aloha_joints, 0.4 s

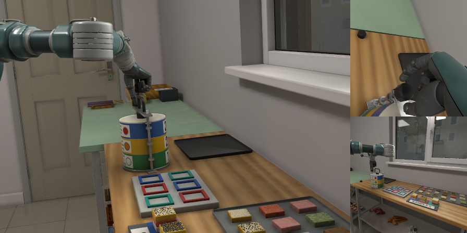R joints 73 83 -78 125 64 -56 38, 472 -272 1052, 0 0 -100, 98 20 0, 16, tips 1 25 125, 29 68 126, 7 45 69, -10 41 63, -22 41 56. Torso joints 779. Base. Camera -594 -1382 1272, 74 65 -18, 65 -76 -7
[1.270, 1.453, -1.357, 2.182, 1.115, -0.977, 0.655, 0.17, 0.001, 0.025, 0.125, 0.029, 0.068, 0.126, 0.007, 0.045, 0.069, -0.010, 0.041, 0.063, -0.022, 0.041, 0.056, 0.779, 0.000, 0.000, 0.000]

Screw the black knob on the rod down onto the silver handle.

[1.270, 1.453, -1.357, 2.181, 1.115, -0.977, 0.655, 0.00, 0.008, 0.041, 0.124, 0.026, 0.051, 0.123, 0.007, 0.045, 0.068, -0.010, 0.041, 0.062, -0.022, 0.041, 0.056, 0.779, 0.000, 0.000, 0.000]
